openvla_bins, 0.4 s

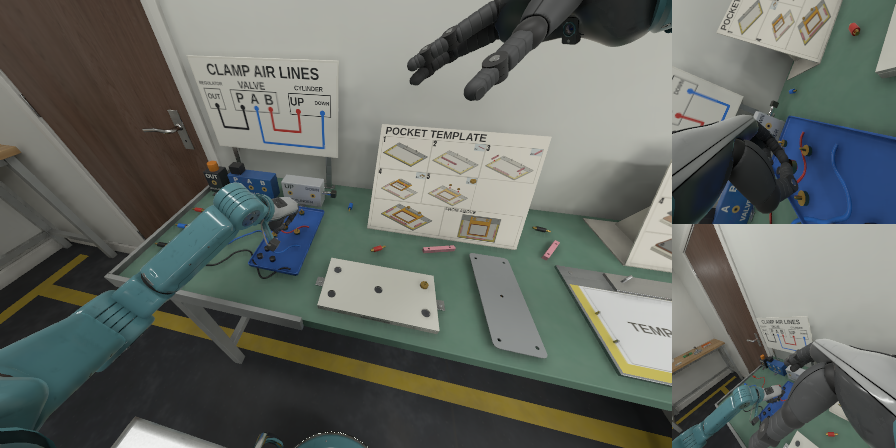R 108 -150 224, -82 49 28, -14 -66 74, 96, tips 15 -12 123, 21 106 124, 4 106 125. L -146 5 637, -19 49 85, -58 64 -50, 0, tips 18 -36 106, 19 -52 108, 7 -44 66. Base. Head 13 43. Camera 491, 0 -73 -69

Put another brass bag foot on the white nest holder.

128 128 128 128 128 128 255 128 128 128 128 128 128 128 128 128 175 122 79 129 157 156 0 129 126 128 129 129 128 128 128 127 128 128 128 128 128
